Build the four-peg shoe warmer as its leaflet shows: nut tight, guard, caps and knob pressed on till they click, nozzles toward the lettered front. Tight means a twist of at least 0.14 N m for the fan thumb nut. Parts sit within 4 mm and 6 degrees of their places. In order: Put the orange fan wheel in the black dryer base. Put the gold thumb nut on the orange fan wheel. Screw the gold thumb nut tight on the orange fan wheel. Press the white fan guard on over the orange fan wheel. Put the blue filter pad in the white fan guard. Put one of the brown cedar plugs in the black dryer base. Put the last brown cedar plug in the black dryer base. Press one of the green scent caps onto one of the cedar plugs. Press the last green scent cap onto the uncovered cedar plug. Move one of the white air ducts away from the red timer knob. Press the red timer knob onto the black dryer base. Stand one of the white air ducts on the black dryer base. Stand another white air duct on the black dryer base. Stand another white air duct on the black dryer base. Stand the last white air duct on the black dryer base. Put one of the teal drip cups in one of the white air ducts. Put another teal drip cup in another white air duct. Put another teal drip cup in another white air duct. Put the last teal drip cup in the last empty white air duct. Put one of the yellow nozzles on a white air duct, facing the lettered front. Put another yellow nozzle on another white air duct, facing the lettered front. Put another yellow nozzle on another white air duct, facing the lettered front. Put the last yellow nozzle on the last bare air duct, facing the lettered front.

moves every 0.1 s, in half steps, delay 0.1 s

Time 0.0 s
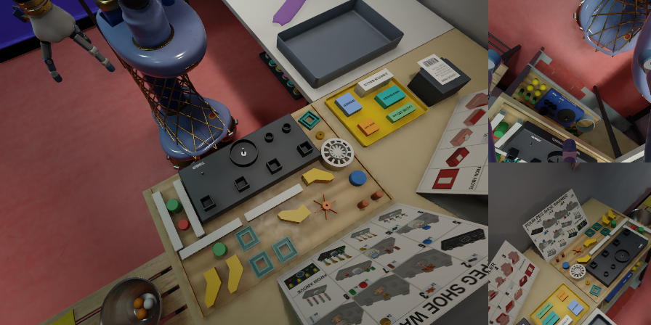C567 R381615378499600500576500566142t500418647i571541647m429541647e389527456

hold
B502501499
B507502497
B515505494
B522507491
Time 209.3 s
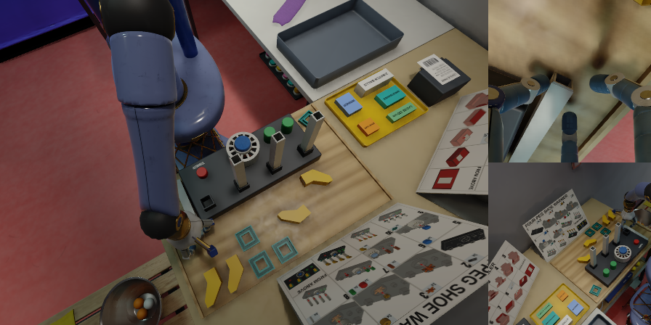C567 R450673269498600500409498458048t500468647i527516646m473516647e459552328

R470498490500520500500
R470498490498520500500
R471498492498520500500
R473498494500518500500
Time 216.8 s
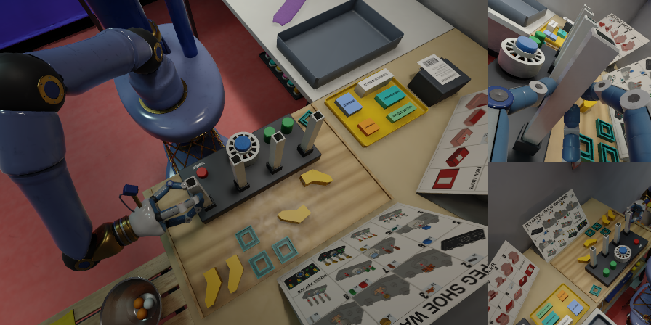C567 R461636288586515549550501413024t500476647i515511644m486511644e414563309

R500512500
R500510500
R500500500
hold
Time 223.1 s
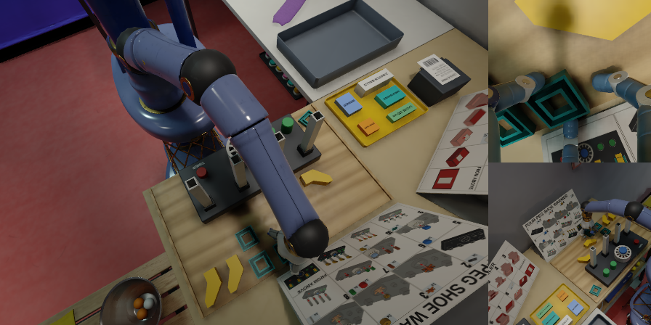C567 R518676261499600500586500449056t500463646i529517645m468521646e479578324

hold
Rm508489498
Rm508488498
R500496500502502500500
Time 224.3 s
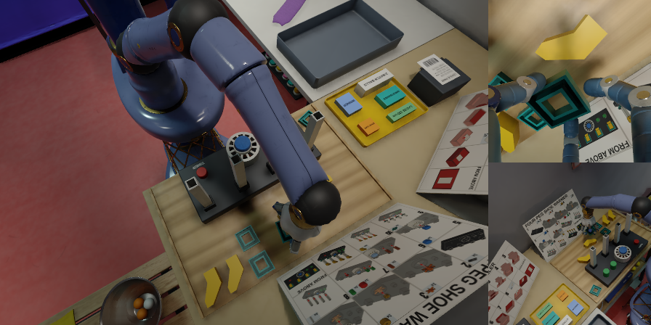C567 R520652275499600499567500426050t500464646i522513644m468520647e477557341

R517410580500568502500
R517410580500574502500
R519412580502578502500
R523414580505578503500
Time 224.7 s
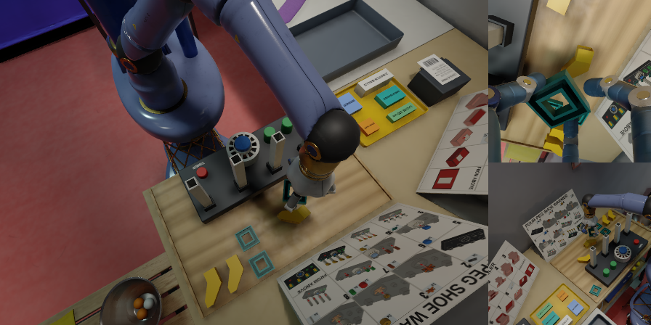C567 R524635290499600498528498404050t500464646i522513644m468520647e475548353

R526416583507574505500
R526420585507564505500
R529428589505554503500
R531444589503542504500e498490547
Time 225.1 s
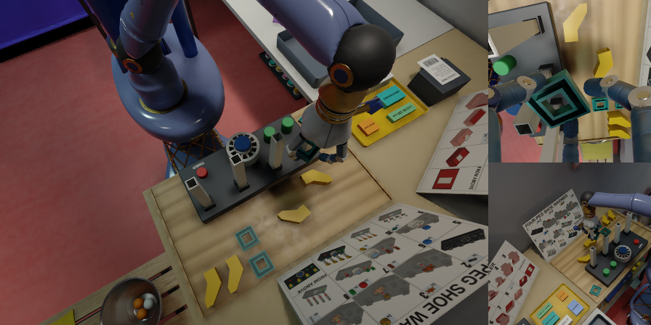C567 R529617308497600501475501403050t500464646i522513644m468520647e473543364

R529476579503530504500m508487497
R525506561502520502500
R515522534502514502500
R506524513502508500500
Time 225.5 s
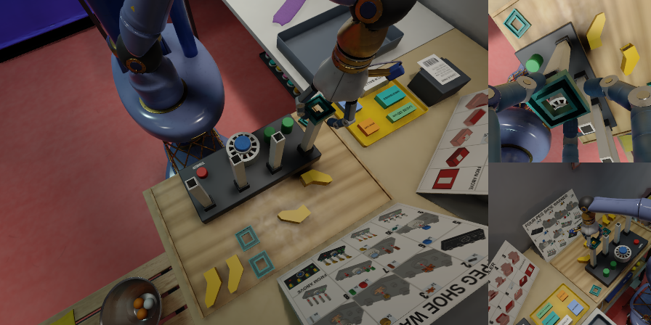C567 R536611326496600503451501413050t500464647i522513644m468520647e473541374

R500516502500504500500
hold
hold
R500500500
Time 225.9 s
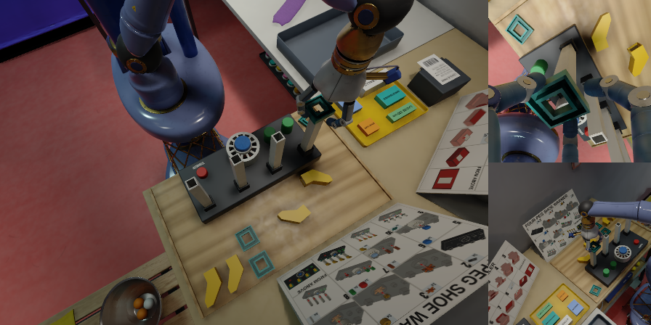C567 R536614327496600503448501414050t500464647i522513644m468520647e473541374

hold
R502502498498498500500
R505506495494496499500
R505508495494496499500
R502510498496496499500
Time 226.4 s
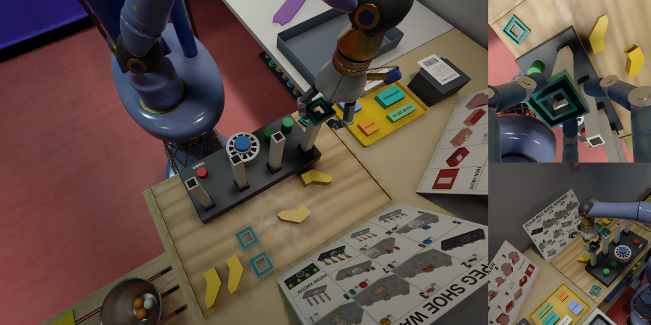C567 R537615326497600500450499413050t500464647i522513644m468520647e473542374

R502510500
R502510500498500500500
R500510498498500500500
R500510498
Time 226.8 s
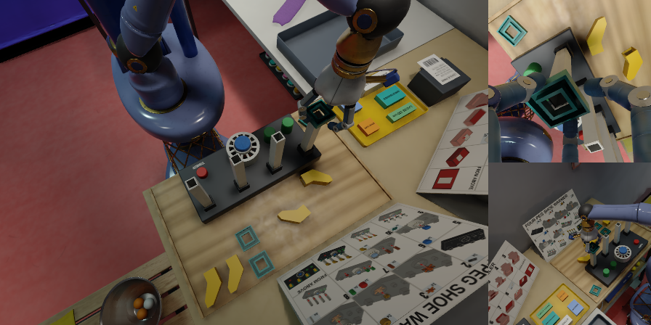C567 R537618326497600499451497413050t500464647i522513644m468520647e474542375

R500510500
hold
hold
hold
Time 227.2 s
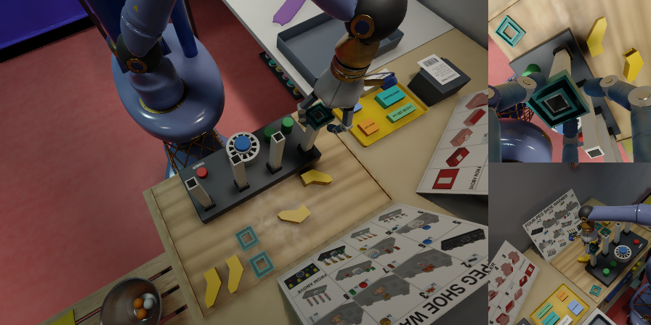C567 R537619326497600498451497413050t500464647i522513644m468520647e474542375

R500510500506500503500
R500524498513500506500
R503544495524500511500
R503558495532502516500
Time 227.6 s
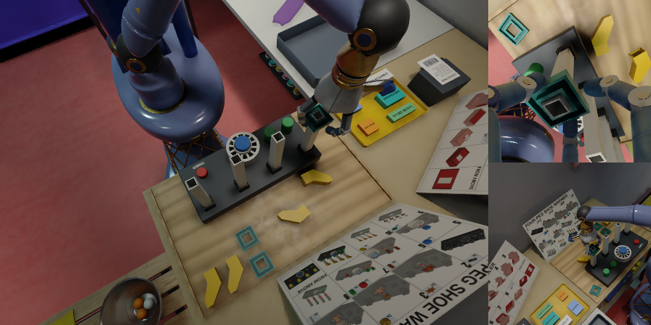C567 R537623326493600505451501413050t500464647i522513644m468520647e476544373

R503568494537502519500
R501572494537500521500
R501572496535500519500
R501572496530500516500
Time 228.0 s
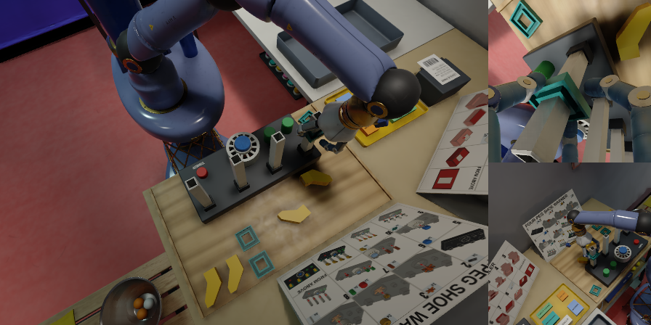C567 R537637325479593531449516416050t500464647i522513644m467519647e488559360

R499572496518500510500
R500570498
R500556502
R500544500
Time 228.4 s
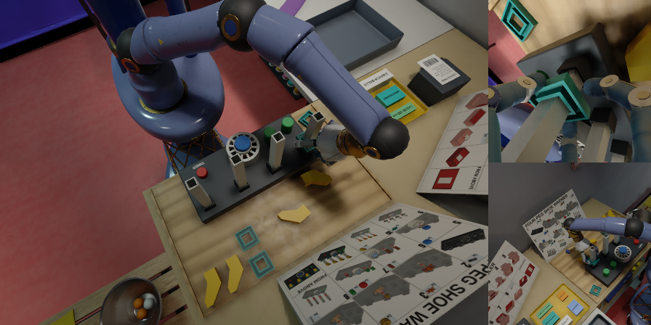C567 R537654325473587541448522418050t500464647i522513644m467519647e495574351

R500530500
R500520500
R500510500
hold
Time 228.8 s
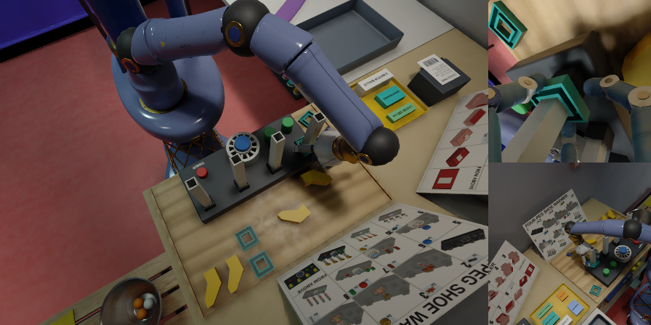C567 R537659325473587541448522418049t500465646i522513644m468517647e496576351

hold
hold
Rt500504499m505495498
Rt500501500m500499500
Rt500499500i501501500m500499500
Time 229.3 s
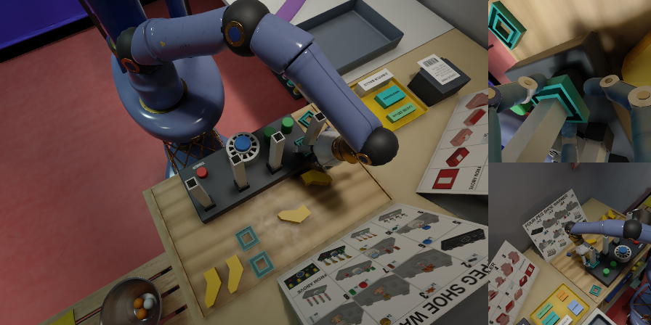C567 R537659325473587541448522418050t500464647i522513644m466519647e496576351

Rt500499500i502501500m500499500
Rt500499499i503502500m499499499
Rt500498499i503502500m499500499
Rt500492500i512507502m494503500
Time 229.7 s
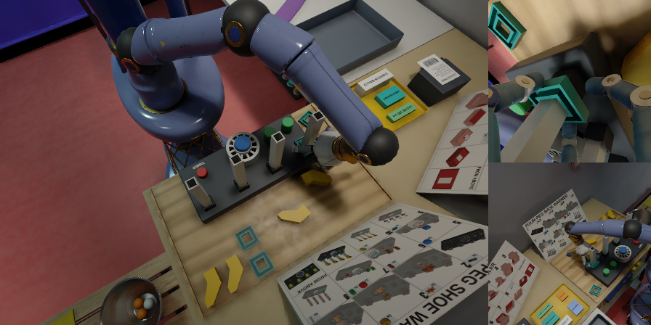C567 R537659325473587541448522418056t500462646i524514644m464520647e496576351

Rt500491500i513507502m493504500
Rt500495500i511506502m495503500
Rm500501500
Ri503502501
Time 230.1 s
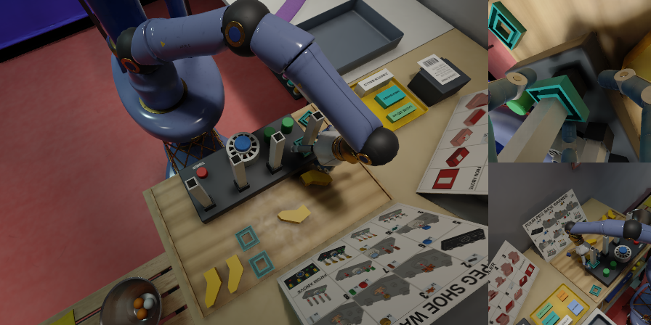C567 R537659325473587541448522418074t500454646i537521646m459523647e496576351

R500498500m502499500
R501492496t500501500
R505480489500496498500
R507464477499490496500
R506450459497484492500
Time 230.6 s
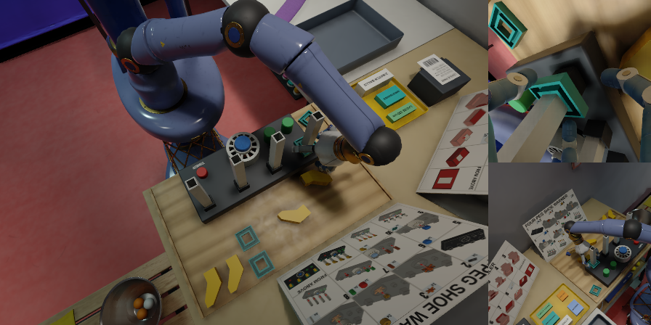C567 R537657324473588540449523417074t500455646i538522647m460523647e495576350

R497454434492480483500
R480474412482476470500e475456495
R466494400472472461500
R460506399462466459500
